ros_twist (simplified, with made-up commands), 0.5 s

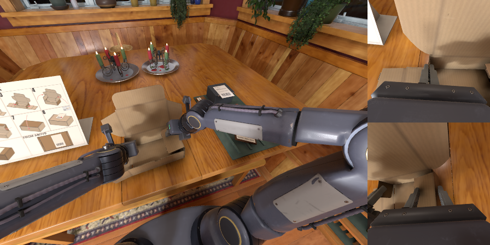R 412 -92 848, 48 29 -83, 6 -95 -30, 48. L 423 109 830, 75 0 -67, 1 -100 1, 2. Base. Head -17 46. Camera 47 -24 1298, 66 -20 -72, -29 -96 0

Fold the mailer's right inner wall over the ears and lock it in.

right_twist: {linear: {x: 0.004, y: 0.006, z: -0.022}, angular: {x: -0.29, y: -0.09, z: 0.00}}
right_gripper: {position: 0.042}
left_twist: {linear: {x: -0.009, y: -0.002, z: -0.006}, angular: {x: 0.02, y: -0.21, z: -0.02}}
left_gripper: {position: 0.000}
cmd_vel: {linear: {x: 0.000, y: 0.000}, angular: {z: 0.000}}
head: {pan: 0.00, tilt: 0.00}
